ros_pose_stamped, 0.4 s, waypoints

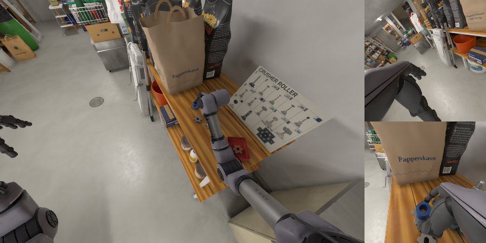R 664 -285 111, 20 43 -88, 83 -55 -8, 22, tips 13 21 124, 23 71 125, 5 45 63, -12 42 56, -28 40 51. L 592 425 310, 0 0 -100, -100 0 0, 96, tips 15 12 123, 26 -105 124, 5 -106 125, -16 -106 122, -40 -102 103. Base. Camera 226 -25 682, 52 -20 -83, -36 -93 0
right_pose: {position: {x: 0.6637, y: -0.2852, z: 0.1111}, orientation: {x: -0.858, y: -0.454, z: -0.193, w: 0.146}}
right_gripper: {position: 0.0217}
right_thumb: {thumb_x: 0.0127, thumb_y: 0.0211, thumb_z: 0.1238}
right_index: {index_x: 0.0227, index_y: 0.0711, index_z: 0.1251}
right_middle: {middle_x: 0.0050, middle_y: 0.0445, middle_z: 0.0630}
right_ring: {ring_x: -0.0117, ring_y: 0.0423, ring_z: 0.0561}
right_little: {little_x: -0.0276, little_y: 0.0395, little_z: 0.0514}
left_pose: {position: {x: 0.5923, y: 0.4246, z: 0.3104}, orientation: {x: 0.707, y: -0.707, z: 0.000, w: 0.000}}
left_gripper: {position: 0.0960}
left_thumb: {thumb_x: 0.0150, thumb_y: 0.0120, thumb_z: 0.1231}
left_index: {index_x: 0.0259, index_y: -0.1054, index_z: 0.1244}
left_middle: {middle_x: 0.0050, middle_y: -0.1062, middle_z: 0.1253}
left_ring: {ring_x: -0.0161, ring_y: -0.1063, ring_z: 0.1217}
left_little: {little_x: -0.0397, little_y: -0.1020, little_z: 0.1032}
base: {forward: 0.0000, left: 0.0000, turn_left: 0.000}

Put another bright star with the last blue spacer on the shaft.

right_pose: {position: {x: 0.6645, y: -0.3391, z: 0.1911}, orientation: {x: -0.852, y: -0.465, z: -0.189, w: 0.152}}
right_gripper: {position: 0.0067}
right_thumb: {thumb_x: 0.0190, thumb_y: 0.0481, thumb_z: 0.1163}
right_index: {index_x: 0.0207, index_y: 0.0449, index_z: 0.1160}
right_middle: {middle_x: 0.0050, middle_y: 0.0445, middle_z: 0.0629}
right_ring: {ring_x: -0.0117, ring_y: 0.0429, ring_z: 0.0560}
right_little: {little_x: -0.0275, little_y: 0.0401, little_z: 0.0509}
left_pose: {position: {x: 0.5923, y: 0.4248, z: 0.3099}, orientation: {x: 0.707, y: -0.707, z: 0.000, w: 0.000}}
base: {forward: -0.0003, left: 0.0006, turn_left: 0.000}
